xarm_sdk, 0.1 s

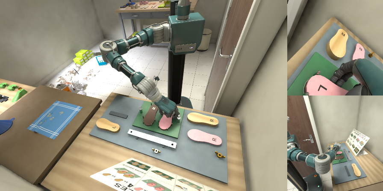R 522 -139 39, 2 0 -100, 37 93 1, 52, tips 14 11 125, 24 78 125, 6 78 126, -10 43 56, -22 41 51. Base. Camera 976 -195 647, -71 -10 -70, -2 99 -12
arm.set_servo_cartesian([521.6, -138.7, 39.0, 179.3, 1.1, 158.6])
arm.set_gripper_position(459)
arm.move_thumb(14.2, 11.0, 124.6)
arm.move_index(23.5, 78.2, 125.3)
arm.move_middle(6.2, 77.6, 125.6)
arm.move_ring(-10.1, 43.0, 56.0)
arm.move_little(-22.2, 41.4, 50.9)
base.move(0.0, 0.0, 0.0)

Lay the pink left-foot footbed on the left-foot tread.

arm.set_servo_cartesian([522.6, -138.5, 39.1, 179.3, 1.1, 158.5])
arm.set_gripper_position(555)
arm.move_thumb(15.2, 9.1, 124.5)
arm.move_index(23.5, 83.8, 125.3)
arm.move_middle(6.2, 89.6, 124.6)
arm.move_ring(-10.1, 41.0, 60.0)
arm.move_little(-21.1, 39.7, 55.7)
base.move(-0.1, -0.1, 0.0)
